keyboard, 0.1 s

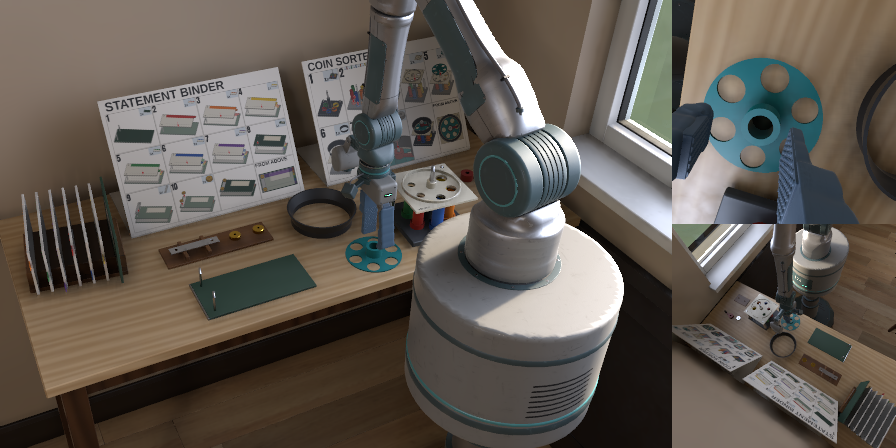R 103 1021 1375, 0 100 0, -46 0 89, 56. Base. Camera 1076, 2 59 81, 100 -3 0

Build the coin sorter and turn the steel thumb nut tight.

> f7
